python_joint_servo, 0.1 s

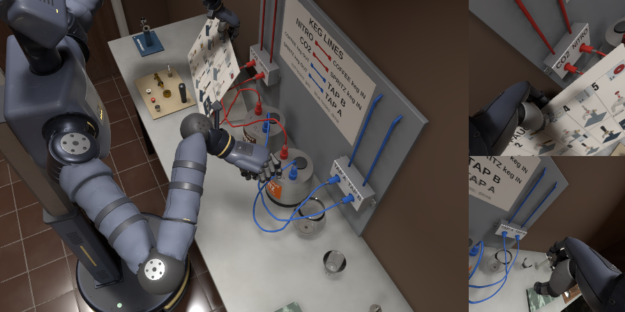R joints 67 66 -53 134 38 -103 73, 496 -324 1298, 23 -19 -95, 87 -39 29, 41, tips 15 8 124, 15 85 125, 6 44 74, -10 40 66, -21 39 60. L joints 101 62 -117 84 90 -45 15, 596 396 1130, -16 2 -99, -98 15 16, 1, tips 15 -37 124, 22 -54 124, 4 -52 126, -13 -52 122, -27 -58 109. Torso joints 905. Base. Camera 276 -844 2180, 15 55 -82, 96 -27 0
right.servo_j([1.171, 1.151, -0.924, 2.333, 0.666, -1.806, 1.265])
right.gripper.move(0.041)
right.move_thumb(0.015, 0.008, 0.124)
right.move_index(0.015, 0.085, 0.125)
right.move_middle(0.006, 0.044, 0.074)
right.move_ring(-0.010, 0.040, 0.066)
right.move_little(-0.021, 0.039, 0.060)
left.servo_j([1.756, 1.079, -2.044, 1.471, 1.572, -0.794, 0.265])
left.gripper.move(0.001)
left.move_thumb(0.015, -0.037, 0.124)
left.move_index(0.022, -0.054, 0.124)
left.move_middle(0.004, -0.052, 0.126)
left.move_ring(-0.013, -0.052, 0.122)
left.move_little(-0.027, -0.058, 0.109)
torso.move(0.905)
base.move(0.000, 0.000, 0.000)

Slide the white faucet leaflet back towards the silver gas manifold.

right.move_middle(0.006, 0.043, 0.075)
right.move_ring(-0.010, 0.040, 0.067)
left.servo_j([1.757, 1.079, -2.045, 1.472, 1.569, -0.794, 0.268])
left.gripper.move(0.007)
left.move_thumb(0.015, -0.034, 0.124)
left.move_index(0.022, -0.057, 0.124)
left.move_middle(0.004, -0.055, 0.126)
left.move_ring(-0.012, -0.055, 0.122)
left.move_little(-0.027, -0.062, 0.109)
